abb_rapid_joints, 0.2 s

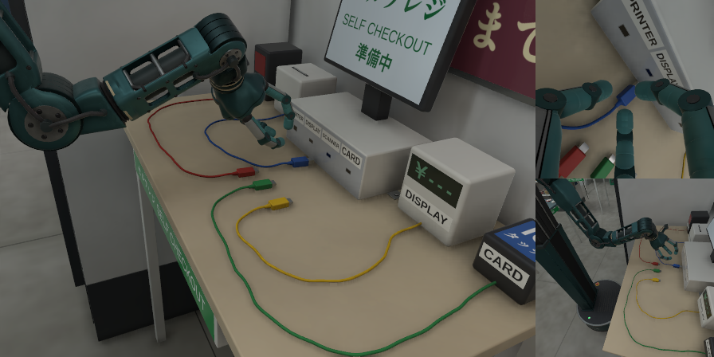R joints 15 17 99 34 -94 56, 595 -74 63, 67 -18 -72, 13 -93 35, 27, tips 0 -23 152, 18 10 152, -19 11 152. Torso joints 702. Base. Camera 97 -677 426, 53 67 -51, 80 -60 5
MoveAbsJ [14.9,16.8,99.4,33.8,-94.3,55.7], vmax, fine, tool0;
g_MoveTo 27.5;
Set_thumb [0.0,-23.3,152.3];
Set_index [18.1,10.4,151.8];
Set_middle [-19.0,11.0,152.1];
Set_torso [702.3];
Set_base [0.0,0.0,0.0];

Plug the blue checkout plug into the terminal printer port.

MoveAbsJ [17.7,13.3,102.3,34.0,-91.2,52.9], vmax, fine, tool0;
g_MoveTo 32.3;
Set_thumb [0.0,-24.8,152.1];
Set_index [21.6,12.6,152.1];
Set_middle [-21.0,11.7,152.2];
Set_base [-0.2,0.0,0.0];
